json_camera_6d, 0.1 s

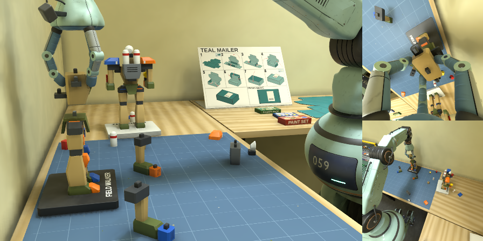R -189 -81 678, 1 97 23, -71 -16 69, 48, tips 0 -31 146, 31 17 147, -26 15 146. Base. Camera 1099, 0 -97 -23
{"arm": {"position": [-0.189, -0.081, 0.678], "rotation": [-0.708, 0.170, -0.686, -0.707, -0.159, 0.689], "gripper": 0.048, "thumb": [0.000, -0.031, 0.146], "index": [0.031, 0.017, 0.147], "middle": [-0.026, 0.015, 0.146]}, "base": [0.000, 0.000, 0.000]}

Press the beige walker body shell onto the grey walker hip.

{"arm": {"position": [-0.196, -0.074, 0.679], "rotation": [-0.732, 0.158, -0.663, -0.681, -0.171, 0.712], "gripper": 0.033, "thumb": [0.000, -0.019, 0.142], "index": [0.012, 0.004, 0.139], "middle": [-0.011, 0.011, 0.141]}, "base": [0.000, 0.000, 0.000]}
